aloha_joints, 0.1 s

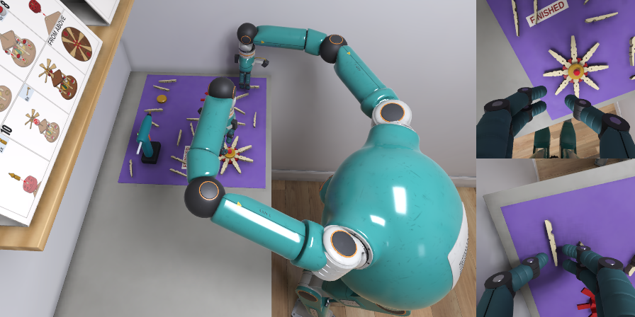R joints 108 66 -75 62 -85 90 92, 639 -351 28, 1 -1 -100, -31 95 -1, 18, tips 0 -19 146, 12 17 147, -12 17 147. L joints 130 46 -77 88 -72 96 -18, 506 26 142, 0 0 -100, 0 -100 0, 24, tips 0 21 145, 12 -20 146, -12 -20 146. Torso joints 381. Base. Camera 118 604 1067, 29 -49 -82, -87 -50 -1
[2.272, 0.798, -1.339, 1.533, -1.260, 1.669, -0.314, 0.19, 0.000, 0.021, 0.145, 0.012, -0.020, 0.146, -0.012, -0.020, 0.146, 1.884, 1.151, -1.302, 1.082, -1.488, 1.577, 1.610, 0.15, 0.000, -0.019, 0.146, 0.012, 0.017, 0.147, -0.012, 0.017, 0.147, 0.381, 0.000, 0.000, 0.000]

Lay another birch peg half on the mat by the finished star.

[2.272, 0.798, -1.339, 1.533, -1.260, 1.670, -0.314, 0.19, 0.000, 0.021, 0.146, 0.012, -0.020, 0.147, -0.012, -0.020, 0.147, 1.867, 1.147, -1.304, 1.083, -1.492, 1.558, 1.610, 0.06, 0.000, -0.012, 0.146, 0.012, 0.011, 0.147, -0.012, 0.012, 0.147, 0.381, 0.000, 0.000, 0.000]
